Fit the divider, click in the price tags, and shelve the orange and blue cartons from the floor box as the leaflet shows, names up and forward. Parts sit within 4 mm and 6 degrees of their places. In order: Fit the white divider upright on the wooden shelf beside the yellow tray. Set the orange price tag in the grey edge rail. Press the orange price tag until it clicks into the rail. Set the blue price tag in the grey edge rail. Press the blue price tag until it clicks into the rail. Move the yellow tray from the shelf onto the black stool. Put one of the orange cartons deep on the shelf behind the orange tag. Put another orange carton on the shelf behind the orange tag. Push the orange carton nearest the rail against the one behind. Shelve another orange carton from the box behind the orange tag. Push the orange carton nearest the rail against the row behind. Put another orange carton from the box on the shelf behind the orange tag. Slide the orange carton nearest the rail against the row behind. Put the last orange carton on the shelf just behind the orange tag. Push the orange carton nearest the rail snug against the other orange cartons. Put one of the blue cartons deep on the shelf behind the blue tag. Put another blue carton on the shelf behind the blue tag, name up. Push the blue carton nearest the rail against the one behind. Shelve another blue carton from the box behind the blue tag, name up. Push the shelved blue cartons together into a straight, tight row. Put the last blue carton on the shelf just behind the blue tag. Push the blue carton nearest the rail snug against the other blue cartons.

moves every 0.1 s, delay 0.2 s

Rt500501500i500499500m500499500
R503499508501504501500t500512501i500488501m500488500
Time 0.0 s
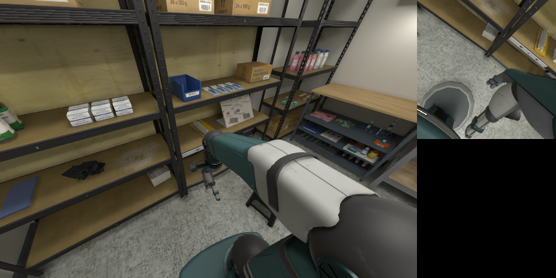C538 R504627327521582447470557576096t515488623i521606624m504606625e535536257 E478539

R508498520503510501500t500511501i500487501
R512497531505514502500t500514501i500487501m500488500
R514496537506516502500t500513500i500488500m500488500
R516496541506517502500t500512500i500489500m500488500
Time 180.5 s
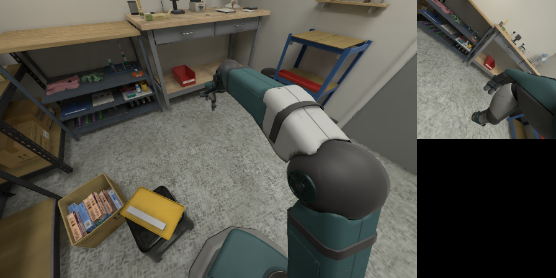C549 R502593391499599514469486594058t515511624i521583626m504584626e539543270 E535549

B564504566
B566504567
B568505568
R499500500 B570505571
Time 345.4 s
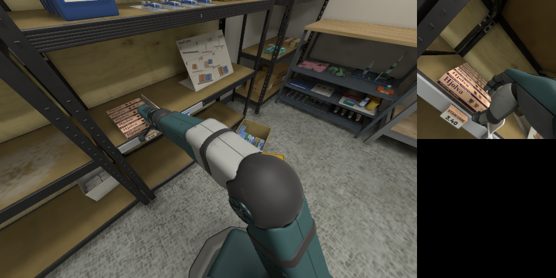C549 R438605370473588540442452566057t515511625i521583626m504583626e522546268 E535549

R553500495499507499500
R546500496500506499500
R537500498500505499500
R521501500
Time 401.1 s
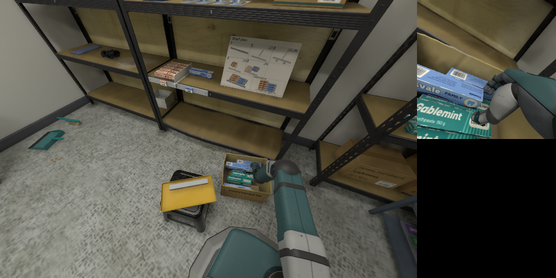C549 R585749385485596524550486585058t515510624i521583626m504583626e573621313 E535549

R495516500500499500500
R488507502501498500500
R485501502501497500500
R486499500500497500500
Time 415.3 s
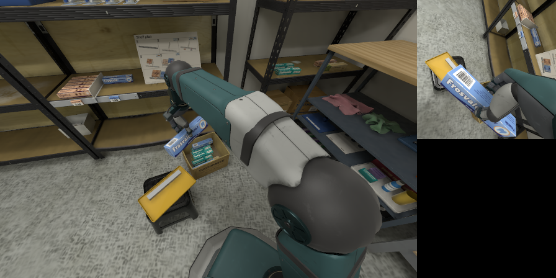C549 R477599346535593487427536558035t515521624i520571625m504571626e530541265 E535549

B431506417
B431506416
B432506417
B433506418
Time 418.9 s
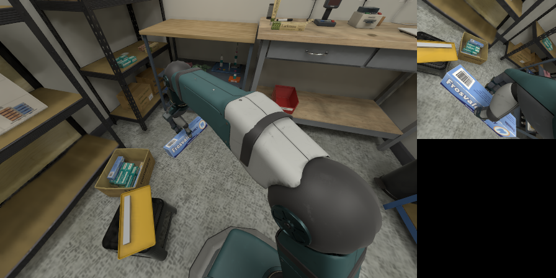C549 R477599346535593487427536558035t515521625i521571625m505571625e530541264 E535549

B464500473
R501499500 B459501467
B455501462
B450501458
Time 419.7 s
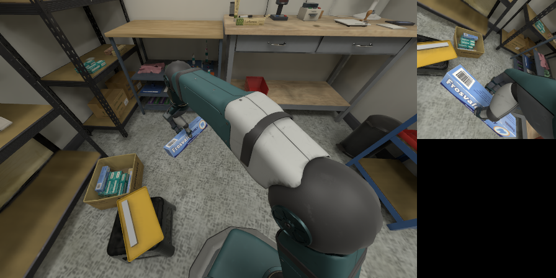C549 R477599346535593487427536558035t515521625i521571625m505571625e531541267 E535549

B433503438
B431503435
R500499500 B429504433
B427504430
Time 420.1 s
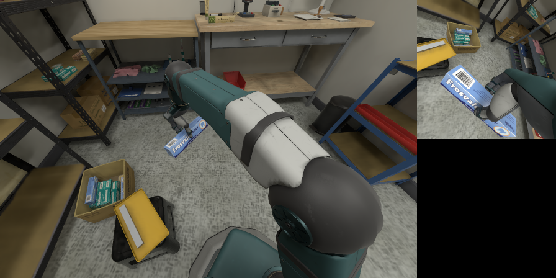C549 R477599346535593487427536558035t515521625i521571625m505571625e530541264 E535549

B426505430
B426505430
B426505431
B425505432
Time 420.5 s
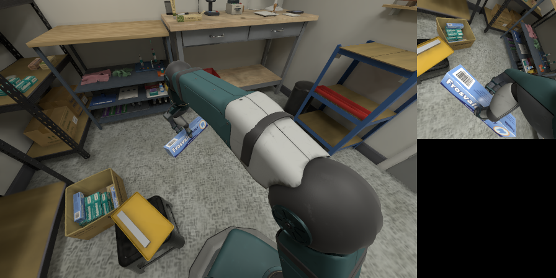C549 R477599346535593487427536558035t515521625i521571625m505571625e530541264 E535549

B426505432
B427505432
B429505435
Rt500513497i500492498m499496499 B431505436
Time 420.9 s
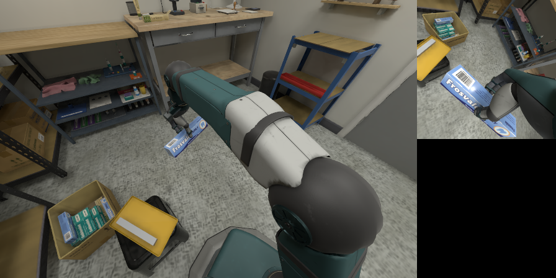C549 R477599346535593487427536558035t515521625i521571625m505571625e531541267 E535549

B433504439
B435504442
B438504444
B442504447
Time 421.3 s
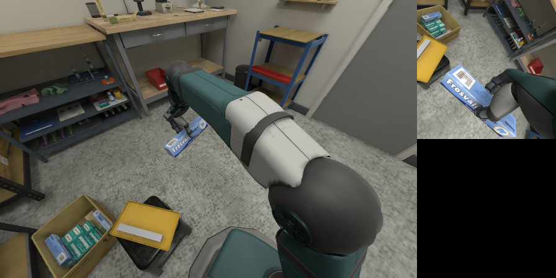C549 R477599346535593487427536558035t515521624i521571625m504571625e530541265 E535549

B446503452
B449503457
B454502460
R500499500 B459502465
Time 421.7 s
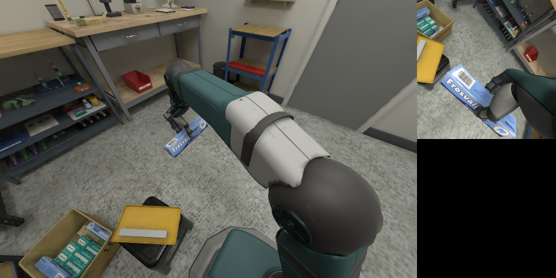C549 R477599346535593487427536558035t515521624i521571625m504571625e530541265 E535549

B464501470
B468501475
R500500500 B473501479
R500500500 B479501483
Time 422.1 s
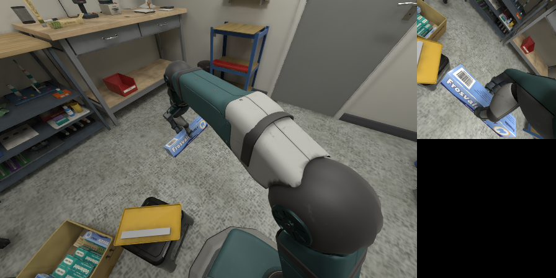C549 R477599346535593487427536558035t515521624i521571625m504571625e530541264 E535549

R499499500 B485500489
B490500493
hold
B499500500
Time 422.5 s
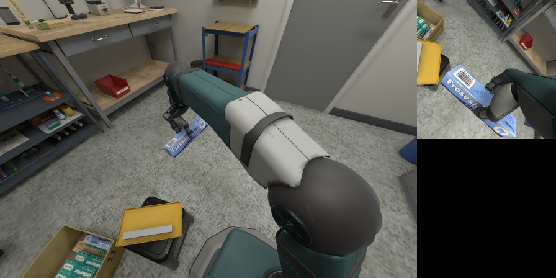C549 R477599346535593487427536558035t515521624i521571625m504571625e530541265 E535549

B500500506
B500500513
B500500521
B500500528
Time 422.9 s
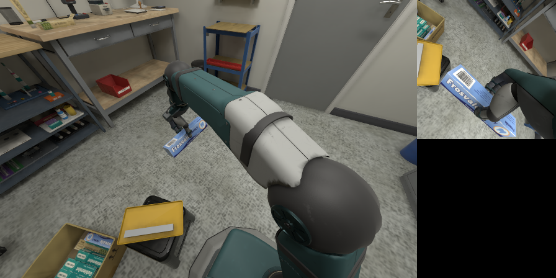C549 R477599346535593487427536558035t515521624i521571625m504571625e530541264 E535549

R499499499 B500500536
B500500543
B500500549
B500500554
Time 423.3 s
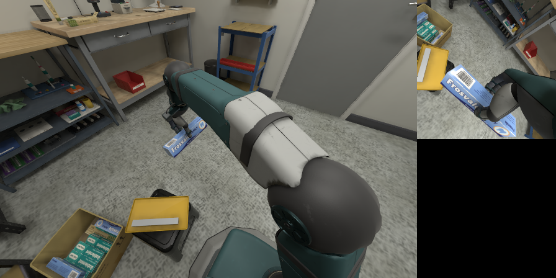C549 R476599346535593487427536558035t515521624i521571625m504571625e530541264 E535549

B500500559
B500500564
B500500569
B499500574
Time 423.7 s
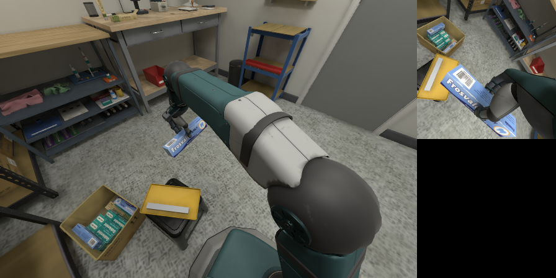C549 R476599346535593487427536558035t515521624i521571625m504571625e531541265 E535549

B499500577
R499499499 B500500580
B500500582
B500500583
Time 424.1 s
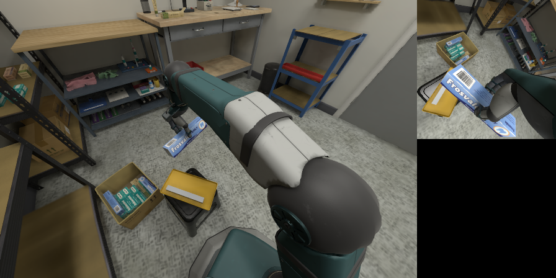C549 R476599345535593487427536558035t515521624i521571625m504571625e531541265 E535549

B499500584
B499500585
B499501586
B500501586
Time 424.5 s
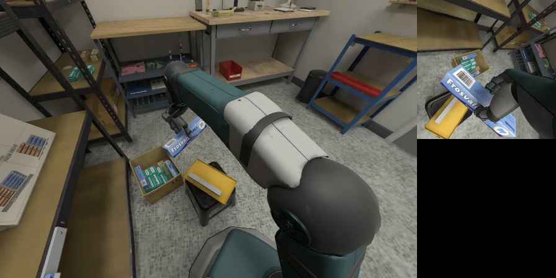C549 R476599345535593487427536558035t515521624i521571625m504571625e530541264 E535549

B500501584
B500501581
B499501578
B499501576
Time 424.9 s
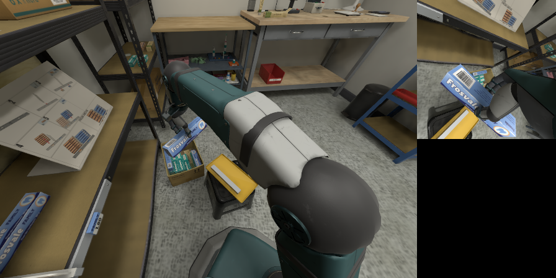C549 R476599346535593487427536558035t515521624i521571625m504571625e530541264 E535549

B499501573
B500501569
B500501564
B500501559
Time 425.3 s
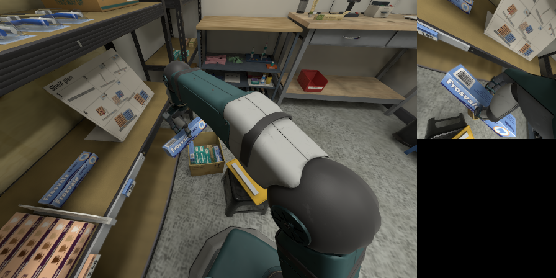C549 R476599346535593487427536558035t515521624i521571625m504571625e530541264 E535549

R501499500 B499501553
B499501547
B499501542
B499501536
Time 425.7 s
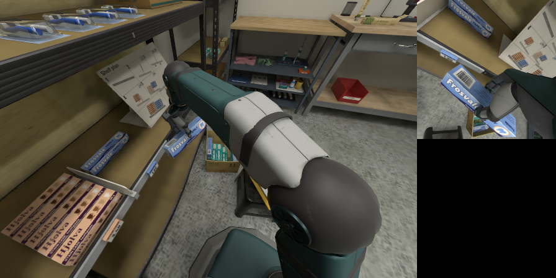C549 R476599346535593487427536558035t515521624i521571625m504571625e530541264 E535549

B500501529
B500501521
R501500501 B500501513
B499501507
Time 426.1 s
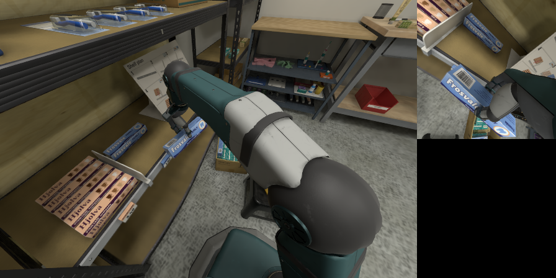C549 R476599346535593487427536558035t515521624i521571625m504571625e530541264 E535549

hold
hold
Rt499512497m501496499
hold
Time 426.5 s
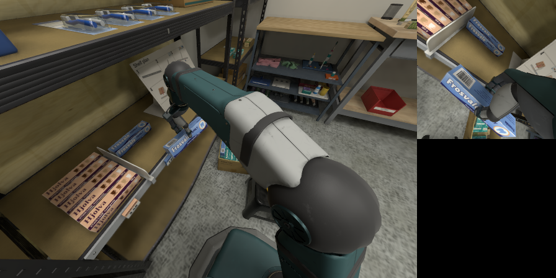C549 R477599346535593487427536558035t515521624i521571625m504571625e530541265 E535549

hold
R487502497500497500500 B500500500
R473505493500493500500
R462509491500490499500
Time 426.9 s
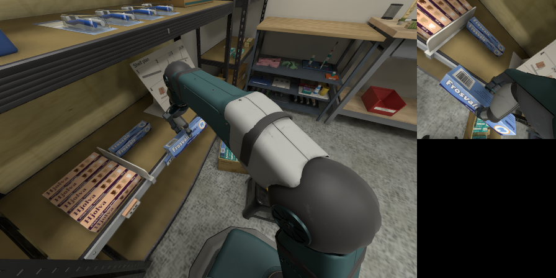C549 R473600345536593488425536556035t514521624i521571625m504572625e529542265 E535549

R457509490500489499500t502513498
R454511490500489499500
R456511491501490500500
R462512496501493500500
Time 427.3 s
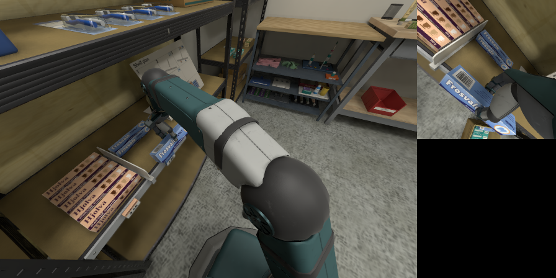C549 R457603342539592493419537545035t514521624i521571625m505572625e520547268 E535549

R469512502500496500500
R478513505500498500500
R486513504
R494512502
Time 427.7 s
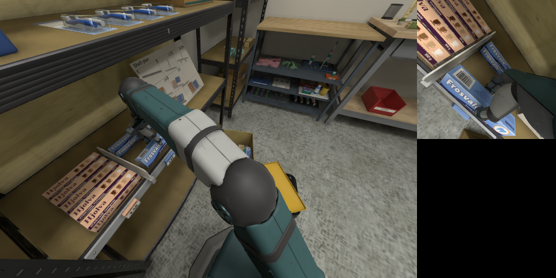C549 R444609342539592496416538538035t515521624i521571625m505572625e511555273 E535549

R498512500t501509498i499494498m500497499
R500507500t500503500i500498500m500499500
R500502500500499500500t500499500i500501500m500501500
R500500500t500497500i500504500m500503500
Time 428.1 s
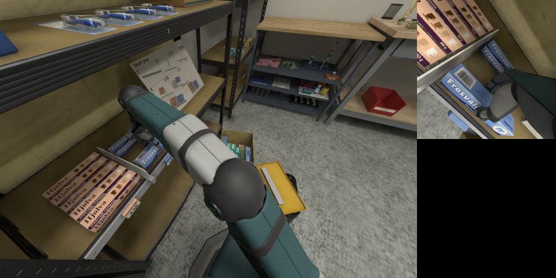C549 R442614343539592496415537538036t514521624i521571625m504572625e510556274 E535549

R499500501t500496500i500505500m500505500
R495498503t500495500i500506500m500506500
R491495504t501496500
R489494505500499500500
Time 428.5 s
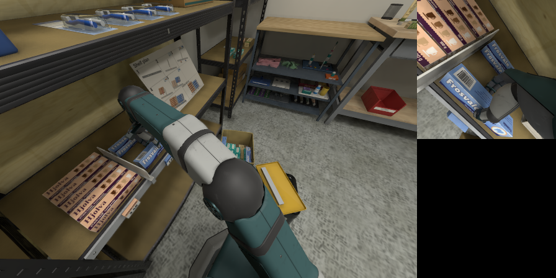C549 R441613343539592497415537538046t514516624i521576625m504576626e509557275 E535549

R489496505
R489497505t500501500
R488498505500499500500
R488498505t500502500
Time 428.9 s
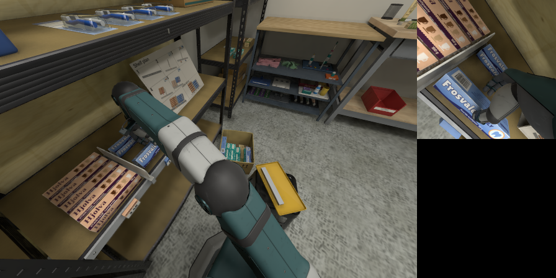C549 R436611346539592497415538537050t515514624i521578625m504579626e504564278 E535549

R489497505501499501500t500501500
R495490503
R500484500501501502500
R504485499504503505500
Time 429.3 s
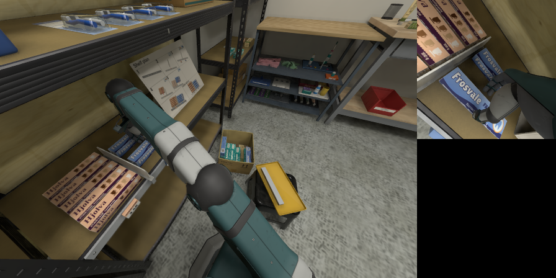C549 R432609347539592498414537536049t515515624i521578625m504579626e500572281 E535549

R507491498507504509500
R510495496509505512500
R510497496510505513500
R510497496510505514500
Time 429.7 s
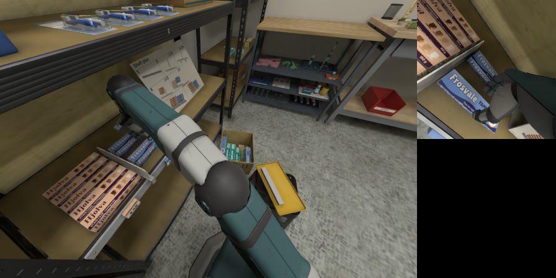C549 R434605347528596505413523544049t515515624i521578625m504579626e509556273 E535549

R509498496510505514500
R509499496510505514500
R510499497510505514500
R510499497510504514500
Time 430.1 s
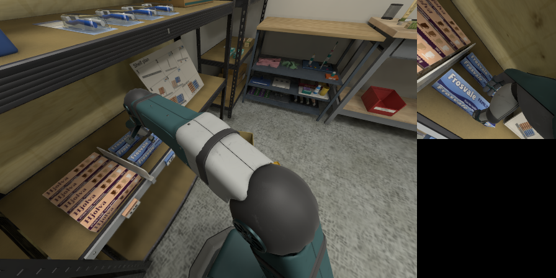C549 R437605346508598518414498552049t515515624i521578625m504579626e521543262 E535549

R510499497510504514500
R509499497509504514500
R508498497508504513500
R505499498505502508500
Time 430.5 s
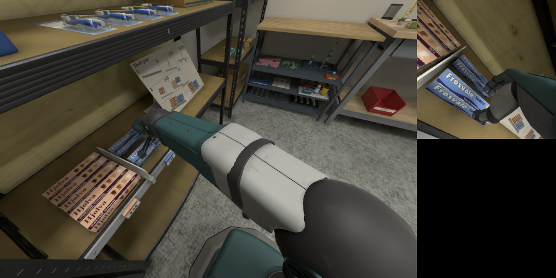C549 R441604345490594532421473555049t515515624i521578625m504579626e530537254 E535549

R502500499
hold
R500500500500500500500
hold
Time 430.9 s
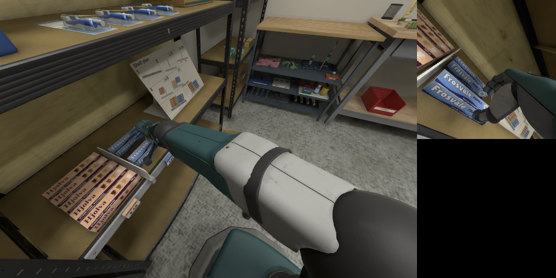C549 R442604345483592536424464555049t515515624i521578625m504579626e532536252 E535549

hold
R496507502501501504500
R492515504501503508500
R491519505501503510500
R491517505501503509500
R489511506501501505500
